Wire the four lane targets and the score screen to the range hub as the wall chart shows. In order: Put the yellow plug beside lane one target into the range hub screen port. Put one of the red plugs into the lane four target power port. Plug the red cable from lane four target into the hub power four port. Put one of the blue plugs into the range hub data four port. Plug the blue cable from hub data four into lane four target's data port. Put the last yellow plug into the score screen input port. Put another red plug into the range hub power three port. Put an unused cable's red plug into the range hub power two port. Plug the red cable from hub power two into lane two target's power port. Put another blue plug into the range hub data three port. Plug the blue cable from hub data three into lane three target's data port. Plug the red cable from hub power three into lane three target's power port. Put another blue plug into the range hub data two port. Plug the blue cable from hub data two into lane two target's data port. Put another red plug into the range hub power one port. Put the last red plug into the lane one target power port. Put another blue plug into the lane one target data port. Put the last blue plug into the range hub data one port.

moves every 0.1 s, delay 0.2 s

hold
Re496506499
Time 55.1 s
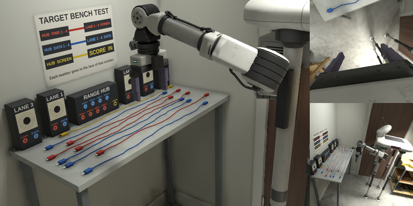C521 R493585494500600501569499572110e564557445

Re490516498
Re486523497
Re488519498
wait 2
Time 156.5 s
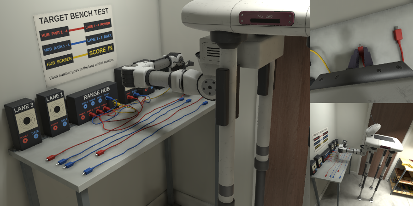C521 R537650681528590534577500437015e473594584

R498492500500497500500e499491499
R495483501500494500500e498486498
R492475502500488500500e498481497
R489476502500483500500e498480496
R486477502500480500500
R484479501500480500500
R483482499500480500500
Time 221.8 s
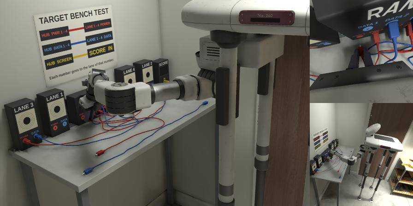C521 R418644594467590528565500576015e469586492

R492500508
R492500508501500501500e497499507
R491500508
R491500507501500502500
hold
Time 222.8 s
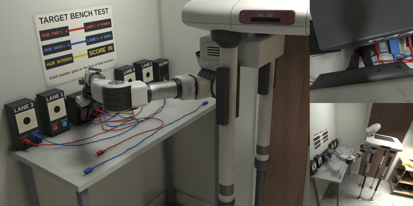C521 R414644598466590528564500577015e467586497

hold
hold
R500500500500500500510
hold
hold
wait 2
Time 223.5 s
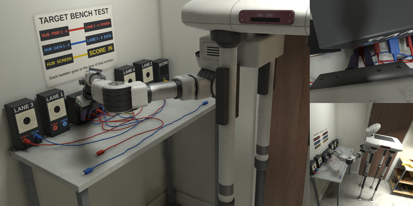C521 R414644598466589529564500577024e467586497

hold
R502491496500497500500
R506483491500493500500
R511479483500487500500e507482488
R515482477500483500500e509480486
R516484472500480500500
R515486470500479500500
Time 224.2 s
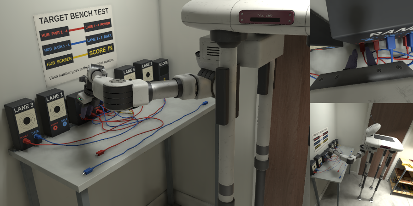C521 R416639595463589526557500582025e468583494

R513489469500479500500
R512492468500479499500e511488485
R511496466500479499500e512489484
R510499464500479500500e512491485
R509501464500480500500e512494485
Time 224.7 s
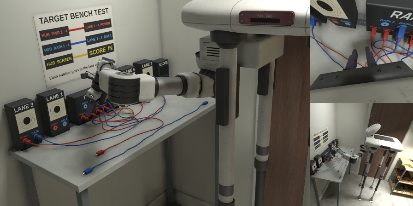C521 R424632580457589511525500597025e474576486

R508501463500480499500e513494484
R508501463500479499500
R508501463499479500500
R509502464499479500500
R509503464500479500500
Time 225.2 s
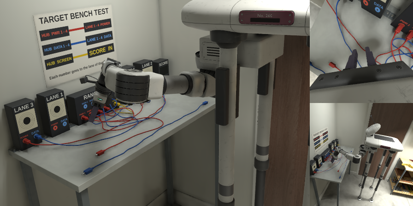C521 R429632562456590496489499599025e481572478

R509505464500479500500e514496485
R509507465500480500500
R510510466500480499500
R510512468500479499500
R510515469500480499500
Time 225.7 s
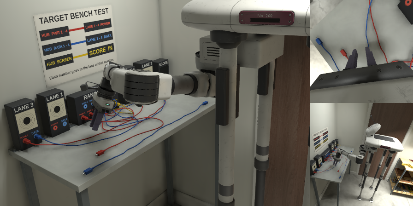C521 R434634544460589480454499589025e488571471

R509516472500481500500e508504492
R508515477500484500500
R507512481499487500500
R505508487500491500500
R503505492500494500500
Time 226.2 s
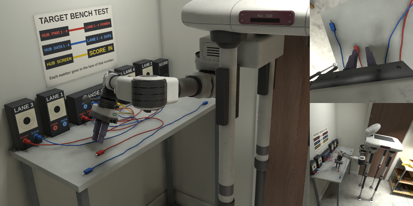C521 R439641530469590469428499569025e493574466

hold
R500501499
R500500500
hold
hold
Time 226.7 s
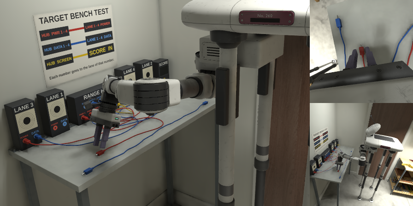C521 R441644526472590466422500562025e494575465

R500508500500502500500
R501516500500503500500
R501518500500503499500
R500514500500501500475
R499508500
R500504500500500500500
